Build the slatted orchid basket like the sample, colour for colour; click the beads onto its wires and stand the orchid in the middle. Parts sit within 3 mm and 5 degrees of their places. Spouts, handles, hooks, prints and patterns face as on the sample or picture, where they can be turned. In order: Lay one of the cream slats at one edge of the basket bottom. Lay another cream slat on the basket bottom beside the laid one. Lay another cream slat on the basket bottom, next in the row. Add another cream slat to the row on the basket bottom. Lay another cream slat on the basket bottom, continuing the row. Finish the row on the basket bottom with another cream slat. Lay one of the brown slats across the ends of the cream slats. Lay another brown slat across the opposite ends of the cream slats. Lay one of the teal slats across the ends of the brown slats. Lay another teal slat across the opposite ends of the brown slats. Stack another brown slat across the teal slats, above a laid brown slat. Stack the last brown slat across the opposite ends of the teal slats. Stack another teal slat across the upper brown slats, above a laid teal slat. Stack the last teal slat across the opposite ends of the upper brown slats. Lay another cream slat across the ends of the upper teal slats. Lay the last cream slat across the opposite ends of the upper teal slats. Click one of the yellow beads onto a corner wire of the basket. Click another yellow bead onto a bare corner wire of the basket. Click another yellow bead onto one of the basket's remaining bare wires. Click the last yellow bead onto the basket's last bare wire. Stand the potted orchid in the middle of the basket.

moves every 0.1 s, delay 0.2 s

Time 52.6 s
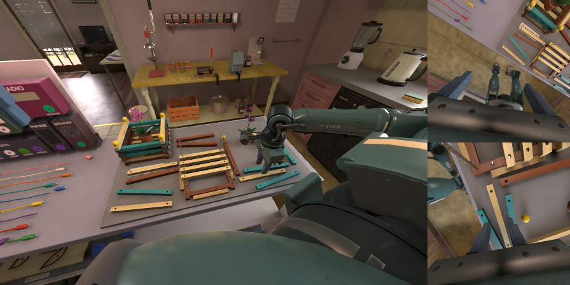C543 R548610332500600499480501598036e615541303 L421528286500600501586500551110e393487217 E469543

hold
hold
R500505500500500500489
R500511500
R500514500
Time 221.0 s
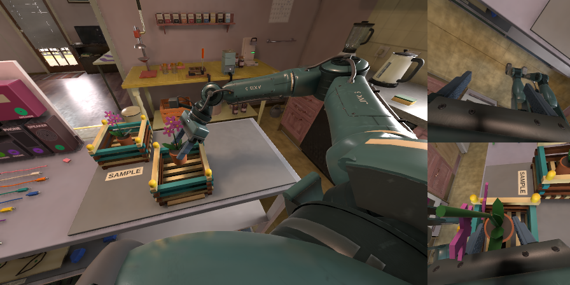C543 R471588333443577470454500589057e575530337 L390583242500600500586500551110e382540168 E469543

R500529500
R500529500
R500526500
R500518500
R500511500
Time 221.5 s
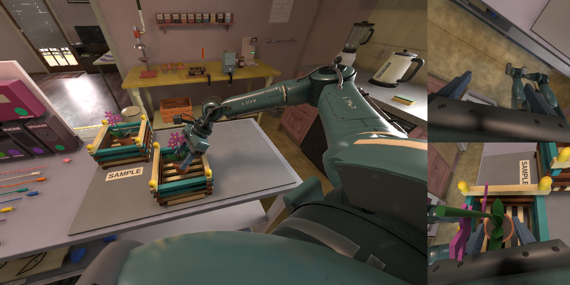C543 R472603333444577470454501589057e573534338 L390583242500600500586500551110e382540168 E469543

hold
R500501500
hold
hold
R500501500500500500517
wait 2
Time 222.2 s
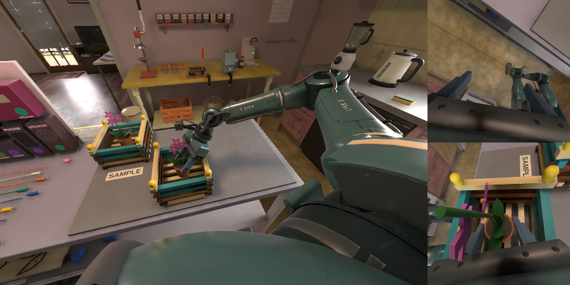C543 R472607333443577470454501589057e572537338 L390583242500600500586500551110e382540168 E469543

hold
R502497501
R506492503
R510487505
R512483506
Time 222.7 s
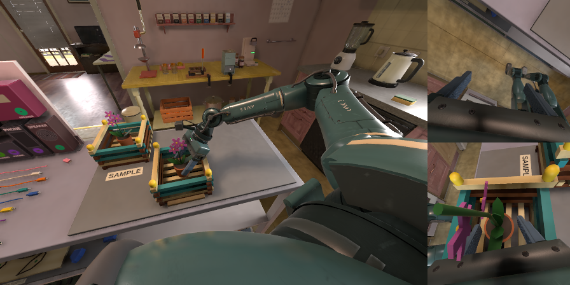C543 R472607333443577470454501589074e572537338 L390583242500600500586500551110e382540168 E469543

R515478508
R520473511
R523470512
R523469512
R519474510e515491491
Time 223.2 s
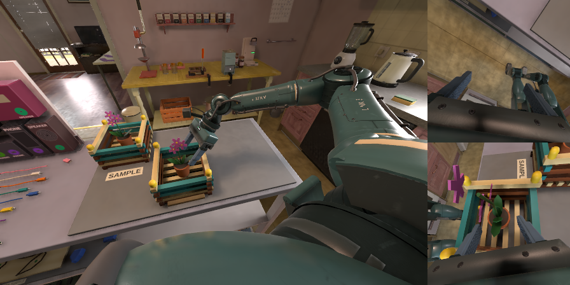C543 R478598337443577470454500589074e581534335 L390583242500600500586500551110e382540168 E469543

R514481507
R508489504
R503496502
hold
hold
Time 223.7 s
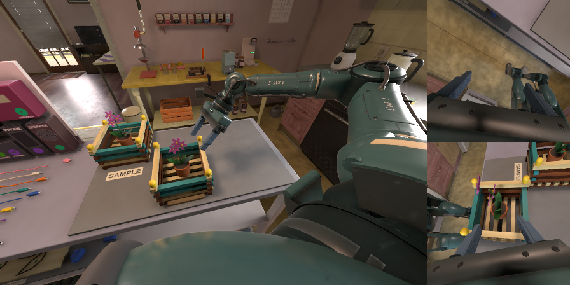C543 R489584342443577470454501589074e589531330 L390583242500600500586500551110e382540168 E469543

hold
hold
R501493501
R503484501
R505472502
R506463503
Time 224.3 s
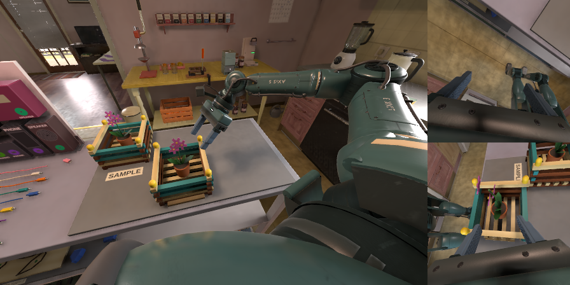C543 R489583342443577470454501589074e589531330 L390583242500600500586500551110e382540168 E469543

R507459504
R506460503
R505469503
R503480502
R501490501
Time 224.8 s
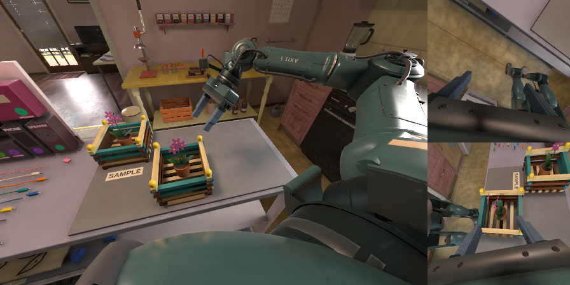C543 R492564344443577470454501589074e591527328 L390583242500600500586500551110e382540168 E469543

hold
R500500500
hold
hold
hold
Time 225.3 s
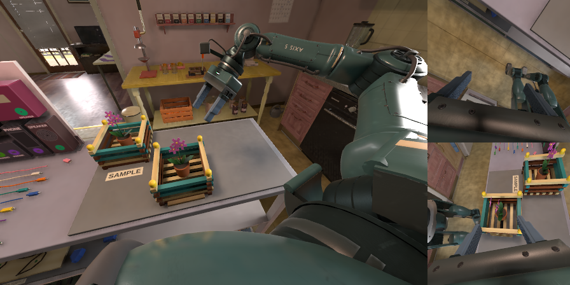C543 R493558345443577470454501589074e591526328 L390583242500600500586500551110e382540168 E469543

hold
hold
hold
hold
hold
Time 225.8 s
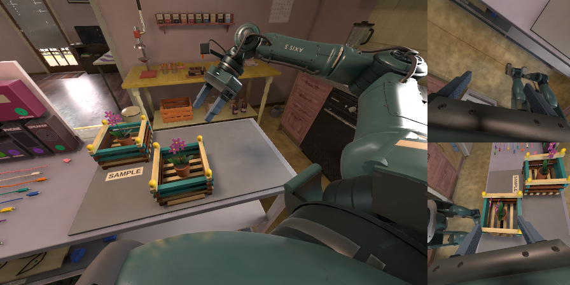C543 R493558344443577470454501589074e591526328 L390583242500600500586500551110e382540168 E469543

done
